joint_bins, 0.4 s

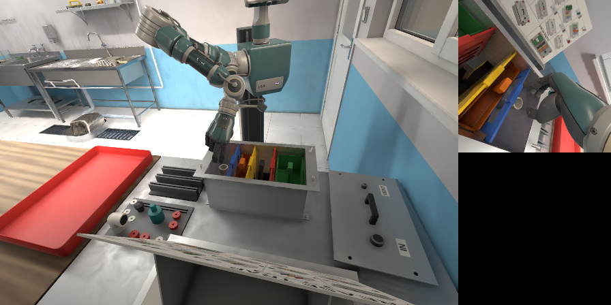R joints -30 130 18 131 65 -70 97, 445 -307 169, -12 -23 -97, 87 -49 1, 29, tips 13 24 124, 23 68 125, 6 68 125, -10 40 62, -21 40 55. Torso joints 654. Base. Camera 1012 -395 587, -80 17 -58, 26 96 -9

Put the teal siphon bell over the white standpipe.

186 83 93 102 139 138 58 74 129 128 128 128 128 128 128 129 128 128 128 129 128 126 130 128 128 128 128
